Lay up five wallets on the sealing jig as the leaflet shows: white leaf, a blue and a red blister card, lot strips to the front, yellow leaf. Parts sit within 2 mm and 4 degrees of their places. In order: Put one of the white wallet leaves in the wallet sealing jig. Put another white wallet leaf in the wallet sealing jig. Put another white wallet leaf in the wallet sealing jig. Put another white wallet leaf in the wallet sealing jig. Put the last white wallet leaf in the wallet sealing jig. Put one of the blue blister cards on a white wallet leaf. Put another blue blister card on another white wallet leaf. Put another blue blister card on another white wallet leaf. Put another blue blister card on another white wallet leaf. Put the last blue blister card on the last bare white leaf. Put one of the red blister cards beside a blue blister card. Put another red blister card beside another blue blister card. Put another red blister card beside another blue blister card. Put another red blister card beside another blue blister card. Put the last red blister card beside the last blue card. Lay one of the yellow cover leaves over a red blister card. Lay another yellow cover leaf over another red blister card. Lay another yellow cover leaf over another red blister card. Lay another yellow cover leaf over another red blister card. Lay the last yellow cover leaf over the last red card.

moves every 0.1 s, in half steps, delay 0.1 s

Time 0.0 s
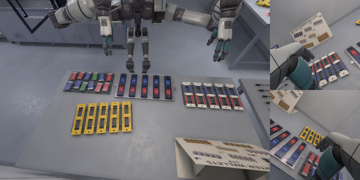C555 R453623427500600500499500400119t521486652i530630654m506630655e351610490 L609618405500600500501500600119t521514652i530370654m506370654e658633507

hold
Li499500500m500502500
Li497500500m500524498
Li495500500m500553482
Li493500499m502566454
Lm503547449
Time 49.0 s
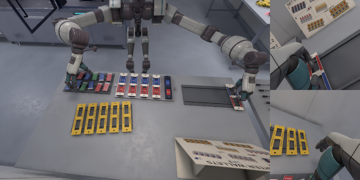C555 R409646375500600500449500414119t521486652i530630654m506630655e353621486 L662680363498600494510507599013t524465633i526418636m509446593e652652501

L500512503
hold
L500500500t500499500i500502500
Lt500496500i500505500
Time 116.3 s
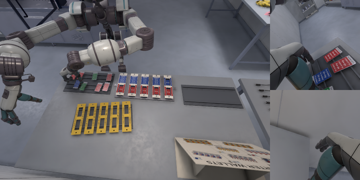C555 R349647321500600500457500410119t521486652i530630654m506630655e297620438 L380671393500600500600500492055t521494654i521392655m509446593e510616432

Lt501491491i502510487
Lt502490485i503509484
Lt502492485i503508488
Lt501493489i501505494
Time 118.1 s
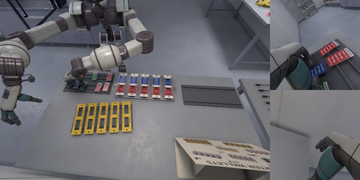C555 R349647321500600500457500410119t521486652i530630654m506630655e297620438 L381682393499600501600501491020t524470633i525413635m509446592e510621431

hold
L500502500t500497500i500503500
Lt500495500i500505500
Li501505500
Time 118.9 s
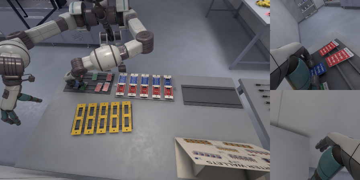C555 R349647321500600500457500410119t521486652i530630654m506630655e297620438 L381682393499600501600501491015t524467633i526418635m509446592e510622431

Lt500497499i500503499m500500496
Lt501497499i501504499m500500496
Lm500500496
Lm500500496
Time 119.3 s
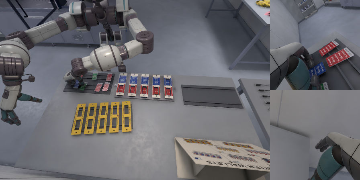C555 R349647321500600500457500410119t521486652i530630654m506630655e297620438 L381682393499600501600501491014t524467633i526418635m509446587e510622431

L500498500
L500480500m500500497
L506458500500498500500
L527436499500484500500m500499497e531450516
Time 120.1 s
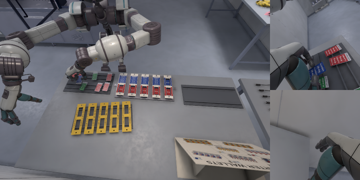C555 R349647321500600500457500410119t521486652i530630654m506630655e297620438 L394669393500600500599500514015t525466633i526418635m509445580e521610437

L636498503500436500500e612444584
L635500504500432500500e605452589
L635496504500428500500e591458587
L635500507501424498500e582468585
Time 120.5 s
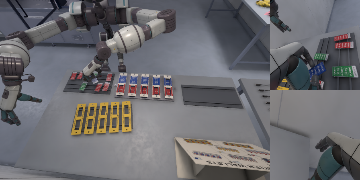C555 R349646321500600500457500410119t521486652i530630654m506630655e297620438 L421668393499600500582501557015t525466633i526418635m509445580e544599454

L635500504501422498500e573480580
L632500502500420497500e564490573
L632500502500418497500
L629500502500416497500e548524551
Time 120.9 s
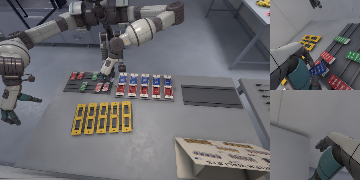C555 R349647321500600500457500410119t521486652i530630654m506630655e297620438 L448668394498600499541501591015t525466633i526418635m509445580e560596471

L632502502501416496500
L632502502501418496500
L632502502501418496500e524506533
L632502502502418494500e516496527
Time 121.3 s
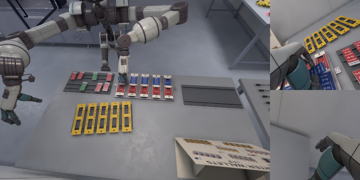C555 R349647321500600500457500410119t521486652i530630654m506630655e297620438 L475668395498600499485501599015t525466633i526418635m509445580e570600481

L635500502502418494500e512494523
L635500502502420494500e513500522
L636502500502422494500e513504519
L636500500504424495500e511508515
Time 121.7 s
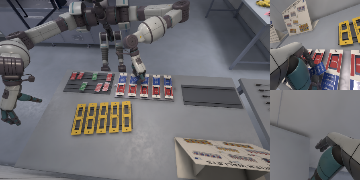C555 R349647321500600500457500410119t521486652i530630654m506630655e297620438 L502668395499600499435501576015t525466633i526418635m509445580e574601488

L636500503504428495500e511506517
L636502503504432495500e511508517
L635504502504436495500e511508517
L632506502503442497500e511512517
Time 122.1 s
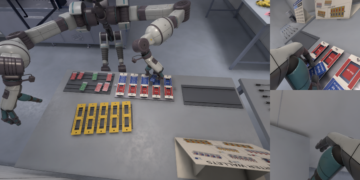C555 R349647321500600500457500410119t521486652i530630654m506630655e297620438 L529668396500600500407500536015t525466633i526418635m509445580e577603493

L624516502503450497500e510516513
L592534502503468497500e508518509
L554546501503484497500
L521536500
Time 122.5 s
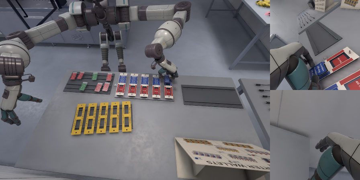C555 R349647321500600500457500410119t521486652i530630654m506630655e297620438 L551673396500600501400500508015t525466633i526418635m509445580e580606497

hold
hold
hold
hold
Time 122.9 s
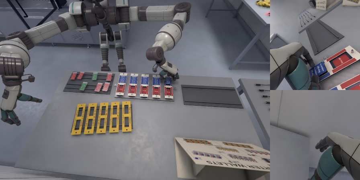C555 R349647321500600500457500410119t521486652i530630654m506630655e297620438 L552676396501600501400501507015t525466633i526418635m509445580e580608497

L503508500503502500500
L504512498
L503514497503502500500
L501512498
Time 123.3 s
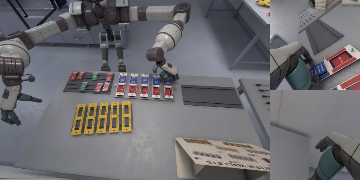C555 R349647321500600500457500410119t521486652i530630654m506630655e297620438 L553677396501600502400501507015t525466633i526418635m509445580e580608497

L500510500
L500506500t500498500i500503499
L500502500t500499500i500501500
Lt500501500i500499500
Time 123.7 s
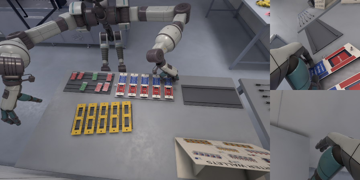C555 R349647321500600500457500410119t521486652i530630654m506630655e297620438 L553679396502600503400501508015t524467633i526418635m509445580e580609496

hold
Lt500501500i500498500
Lt500502500
Lt500504500i499496500m500500501
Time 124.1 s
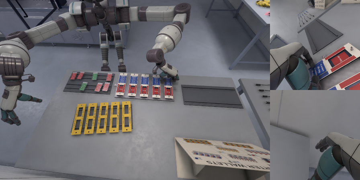C555 R349647321500600500457500410119t521486652i530630654m506630655e297620438 L553679396502600503400501508017t524468633i526417636m509445580e580609496

Li499496500m500501506
Lm500500507
Lm500500508
Lm500500506
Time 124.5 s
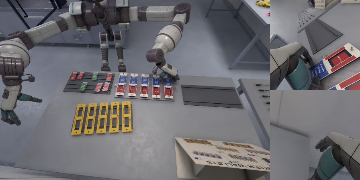C555 R349647321500600500457500410119t521486652i530630654m506630655e297620438 L553679396502600503400501508022t524471633i525413636m509445587e580609496

Lm500500505
hold
Lm500500501
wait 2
L494476500
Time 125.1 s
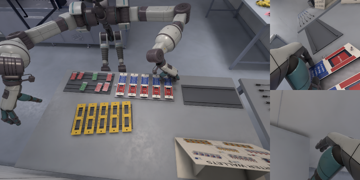C555 R349647321500600500457500410119t521486652i530630654m506630655e297620438 L553679396502600503400501508022t524471633i525412636m509445592e580609496

L485454503500506500500
L449444504500528500500e501478511
L416454510502554501500e504478519
L395472513500572500500
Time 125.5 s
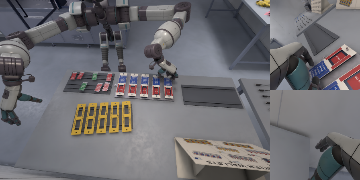C555 R349647321500600500457500410119t521486652i530630654m506630655e297620438 L546671397502600503402501520022t524471633i525412636m509445592e580607497

L393488515499580502500e517520530
L400500513500582503500e520530532
L407502511499582504500e517526533
L412502512499582504500e516518534
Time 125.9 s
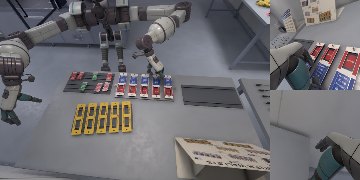C555 R349647321500600500457500410119t521486652i530630654m506630655e297620438 L526668399504600502427501568022t524471633i525412636m509445592e582608502

L413500513499582504500e514516533
L416500513499582504500e511516527
L417502511500582506500e512514526
L418502510500582506500e507510516
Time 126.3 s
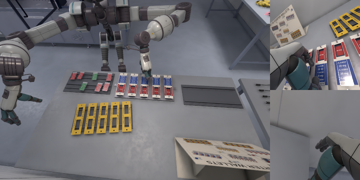C555 R349647321500600500457500410119t521486652i530630654m506630655e297620438 L508668402504600500475501597022t524471633i525412636m509445592e584611507

L418500510500582506500e505504510
L420500508499582504500
L420500508500582506500
L417500508500582506500
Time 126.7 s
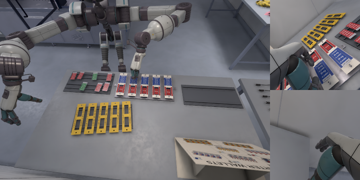C555 R349647321500600500457500410119t521486652i530630654m506630655e297620438 L492669404503600499531500595022t524471633i525412636m509445592e584611507

L417500508502582504500e484494457
L413500507502582504500
L410502508502582504500
L404502508503582503500
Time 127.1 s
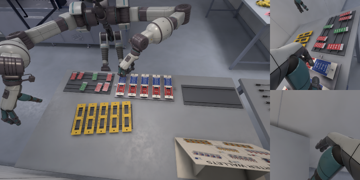C555 R349647321500600500457500410119t521486652i530630654m506630655e297620438 L475668406501600499577500563022t524471633i525412636m509445592e581610499

L400502510503580503500e446502402
L389502511503580503500e434506389
L385504512503574503500e427508388
L397510510503552503500e434508408
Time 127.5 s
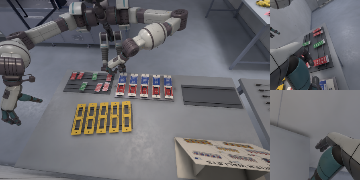C555 R349647321500600500457500410119t521486652i530630654m506630655e297620438 L454668408500600499599500513022t524471633i525412636m509445592e571611480

L425520508503526500500
L461512503502508501500
hold
L500500503
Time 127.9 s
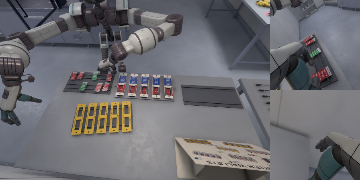C555 R349647321500600500457500410119t521486652i530630654m506630655e297621438 L441671409500600501600500495022t524471633i525412636m509445592e561612466

hold
hold
hold
L497516500500502500500
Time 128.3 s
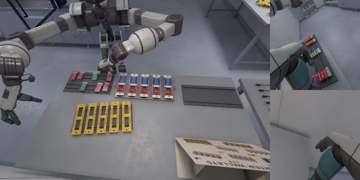C555 R349647321500600500457500410119t521486652i530630654m506630655e297621438 L441671410500600501600500495022t524471633i525412636m509445592e561613466

L496532502
L496546502
L497546500e497512495
L499542502e498514496
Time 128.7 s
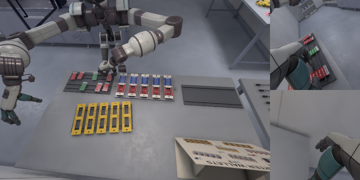C555 R349647321500600500457500410119t521486652i530630654m506630655e297621438 L441677410500600501600500494022t524471633i525412636m509445592e561615465

L500530500498500499500e500512497
L500518500e498508499
hold
hold
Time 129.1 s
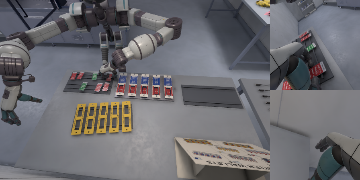C555 R349647321500600500457500410119t521486652i530630654m506630655e297621438 L440683410500600500600500494022t524471633i525412636m509445592e560618465

Lt500498500i500502500
Lt500495500i501506500
hold
Li501504500
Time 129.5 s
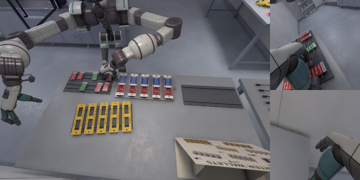C555 R349647321500600500457500410119t521486652i530630654m506630655e297620439 L440683410500600500600500494017t524469633i526416636m509445592e560617465

Lt500501500i500501499
Lt500499499i500503498m500500497
Lm500501496
Lt500497499i500504499m500500496
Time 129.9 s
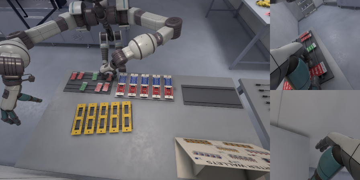C555 R349647321500600500457500410119t521486652i530630654m506630655e297620438 L440683410500600500600500494016t524468633i526418635m509445591e560617465

Lm500500496
Lm500500496
Lt500497499m500500496
Lm500500496
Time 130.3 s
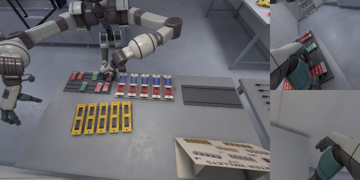C555 R349647321500600500457500410119t521486652i530630654m506630655e297620438 L440683410500600500600500494015t524467633i526419635m509446585e560617465

L500490500
L500470500m500499497
L512444486
L531428463499502502500e505474510
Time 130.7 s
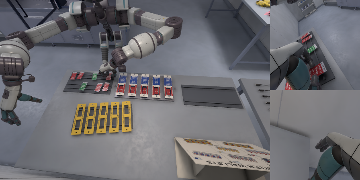C555 R349647321500600500457500410119t521486652i530630654m506630655e297620438 L440679410500600500600500494014t524466633i526418635m509445581e560617465

L556436434497502500500
L576464410497502500500
L589494397497502500500e501516498
L593512393497502500500e495520490
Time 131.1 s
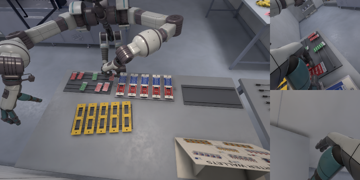C555 R349646321500600500457500410119t521486652i530630654m506630655e297620438 L452668396499600498600501492015t524466633i526418635m509445581e561614466

L576526413496500499500e492518488
L549548442e492522488
L525546471
hold
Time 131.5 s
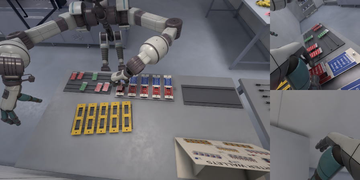C555 R349646321500600500457500410119t521486652i530630654m506630655e297620438 L465674380499600497600501492015t524466633i526418635m509445581e560618464

L501508498
hold
hold
L497504503501500498500
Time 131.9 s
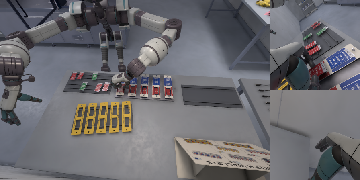C555 R349647321500600500457500410119t521486652i530630654m506630655e297620438 L466676380499600496600501492014t524466633i526418635m509445581e560620464

L496508505
L496512505501500498500
L499512502
L500510500
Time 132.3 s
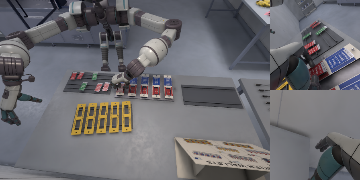C555 R349647321500600500457500410119t521486652i530630654m506630655e297620438 L466678380500600497600500492014t524466633i526418635m509445581e560620464

L500506500t500499499
Lt500499500i500501500
Lt500501500i500499500
hold
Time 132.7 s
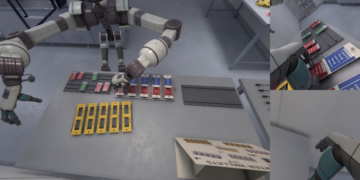C555 R349647321500600500457500410119t521486652i530630654m506630655e297620438 L466679380500600497600500492015t524466633i526418635m509445581e560621464

Lt500501500i500498500
Lt500502500
Lt500504500i499497500
Li499495500
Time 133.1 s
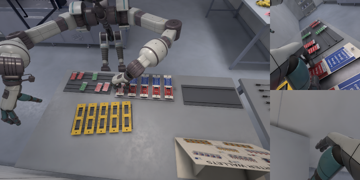C555 R349647321500600500457500410119t521486652i530630654m506630655e297620438 L466679380500600497600500492017t524468633i526417635m509445581e560621464

hold
Li499496500
Li500498500
hold
hold
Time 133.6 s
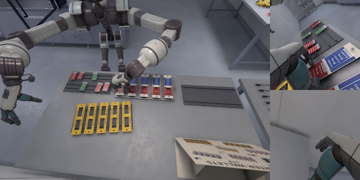C555 R349647321500600500457500410119t521486652i530630654m506630655e297620438 L466679380500600497600500492023t524471633i525411635m509445581e560621464

L497478500m500501512
L487456502t500498500i500502500m500501511
L454444505500504500500t500496499i500504499m500500504e479468482
L418454510503508500500m500500496e459468462
L387470509503512500500t500501500i500500501m500500503e442474448
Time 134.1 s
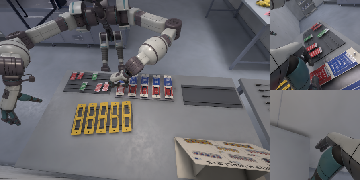C555 R349647321500600500457500410119t521486652i530630654m506630655e297619438 L462672381500600497600500492020t524470633i525413635m509446590e558618463

L378492512504514498500t500502501i500499501e433492440
L375498512503514500500e428492442
L382506513503512500500e429500445
L403508510e441498458
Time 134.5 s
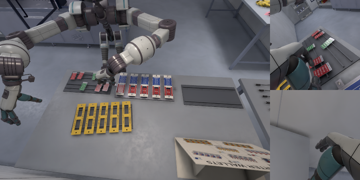C555 R349647321500600500457500410119t521486652i530630654m506630655e297620439 L439669384501600500598499483020t524470633i525413635m509446593e545614451

L431518510502502501500e459506471
L465510504
hold
L501500498499500502500
